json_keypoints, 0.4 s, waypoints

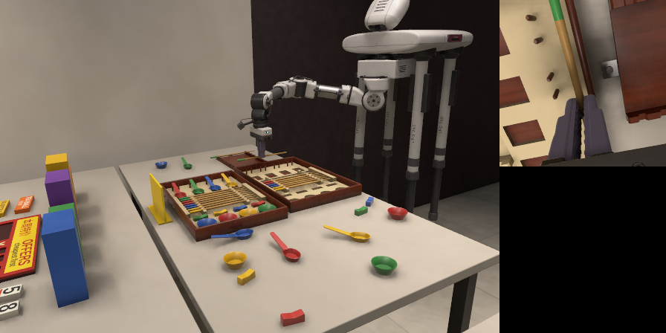R 812 -139 78, -1 -1 -100, -19 -98 1, 6. Base. Camera 1749 1029 492, -57 -77 -30, -79 61 -4
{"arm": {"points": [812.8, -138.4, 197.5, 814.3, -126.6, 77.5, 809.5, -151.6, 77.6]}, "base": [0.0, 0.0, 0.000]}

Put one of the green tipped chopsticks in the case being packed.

{"arm": {"points": [825.8, -5.0, 194.0, 826.8, 4.5, 73.9, 823.1, -15.2, 74.0]}}
